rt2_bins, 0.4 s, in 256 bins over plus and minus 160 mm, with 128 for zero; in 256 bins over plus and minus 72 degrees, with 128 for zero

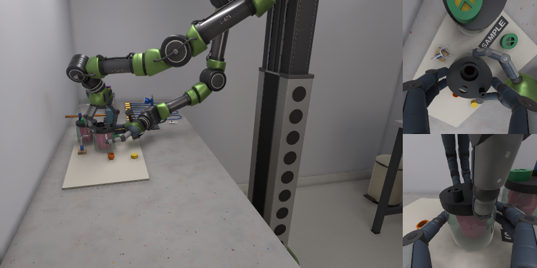R 627 -22 905, 94 28 -18, 28 -96 0, 77, tips 0 -45 145, 12 48 147, -12 49 147. L 633 -23 953, 0 0 -100, -85 -53 -1, 74, tips 0 46 145, 12 -46 146, -12 -46 146. Base. Camera 583 1108 1312, -28 -90 -33, -96 28 3

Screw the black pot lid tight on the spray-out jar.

0 128 128 128 128 128 130 130 128 128 128 128 128 128 128 128 128 129 128 128 128 128 118 135 128 128 128 128 128 128 128 128 128 128 128 128
